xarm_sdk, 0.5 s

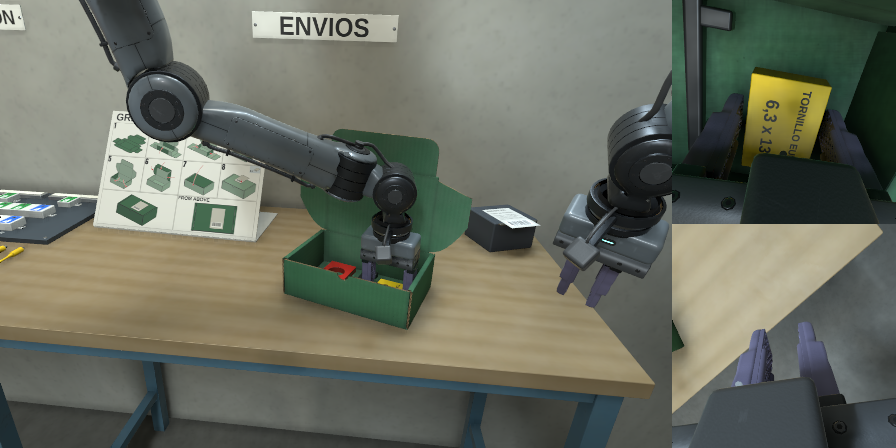R 332 -331 160, 34 13 -93, -1 -99 -14, 24. L 378 -36 18, 9 1 -100, 18 -98 0, 64. Base. Camera -241 -344 435, 76 53 -38, 58 -81 3
right.set_servo_cartesian([332.0, -330.7, 159.8, -171.3, -19.8, -3.8])
right.set_gripper_position(220)
left.set_servo_cartesian([378.4, -36.1, 18.1, 179.9, -5.1, 10.4])
left.set_gripper_position(582)
base.move(0.0, 0.0, 0.0)

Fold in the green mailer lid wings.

left.set_servo_cartesian([378.6, -36.5, 90.4, 179.9, -5.1, 10.4])
base.move(0.1, 0.1, 0.0)
